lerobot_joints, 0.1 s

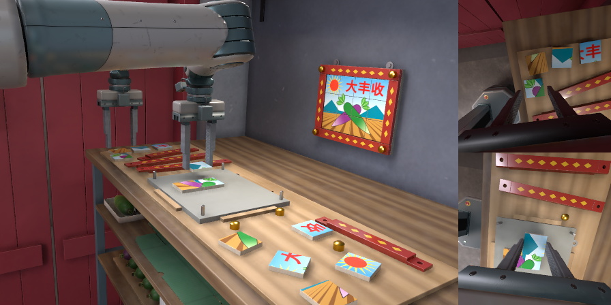R joints 95 -6 -102 74 -82 79 -16, 596 159 63, 0 0 -100, 100 8 0, 57. L joints 113 78 -121 120 90 -80 136, 461 460 62, 0 0 -100, 100 8 0, 68. Torso joints 633. Base. Camera 190 -777 350, 46 86 -24, 89 -46 4
{"right_j1.pos": 95.2, "right_j2.pos": -6.0, "right_j3.pos": -101.9, "right_j4.pos": 73.7, "right_j5.pos": -81.8, "right_j6.pos": 79.3, "right_j7.pos": -15.9, "right_grip.pos": 44, "left_j1.pos": 113.1, "left_j2.pos": 77.6, "left_j3.pos": -121.0, "left_j4.pos": 120.3, "left_j5.pos": 89.6, "left_j6.pos": -80.2, "left_j7.pos": 136.3, "left_grip.pos": 53, "t1.pos": 633.5, "forward.pos": 0.0, "left.pos": 0.0, "turn_left.pos": 0.0}

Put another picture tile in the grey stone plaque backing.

{"right_j1.pos": 95.3, "right_j2.pos": -5.7, "right_j3.pos": -101.9, "right_j4.pos": 74.1, "right_j5.pos": -81.8, "right_j6.pos": 79.2, "right_j7.pos": -15.9, "right_grip.pos": 37, "left_j1.pos": 113.1, "left_j2.pos": 77.5, "left_j3.pos": -121.0, "left_j4.pos": 120.5, "left_j5.pos": 89.6, "left_j6.pos": -80.3, "left_j7.pos": 136.6, "left_grip.pos": 53, "t1.pos": 633.5, "forward.pos": 0.2, "left.pos": 0.0, "turn_left.pos": 0.0}
